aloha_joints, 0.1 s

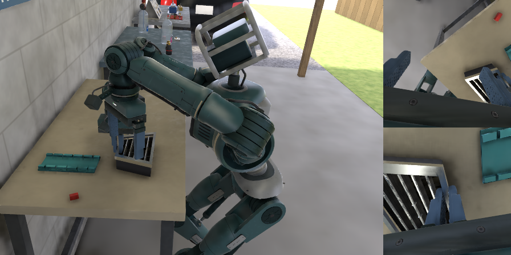R joints 119 4 -107 86 -59 81 -6, 419 40 57, -1 -3 -100, 98 -18 0, 7. L joints 152 50 -123 92 -52 107 -116, 395 300 241, 0 0 -100, 47 -88 0, 110. Torso joints 251. Base. Camera 400 969 656, -21 -85 -48, -98 20 7
[2.661, 0.869, -2.149, 1.606, -0.914, 1.869, -2.018, 1.00, 2.080, 0.077, -1.872, 1.504, -1.037, 1.412, -0.099, 0.07, 0.251, 0.000, 0.000, 0.000]

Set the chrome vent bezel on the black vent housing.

[2.661, 0.868, -2.149, 1.606, -0.914, 1.869, -2.018, 1.00, 2.069, 0.089, -1.872, 1.516, -1.042, 1.393, -0.098, 0.00, 0.251, 0.000, 0.000, 0.000]
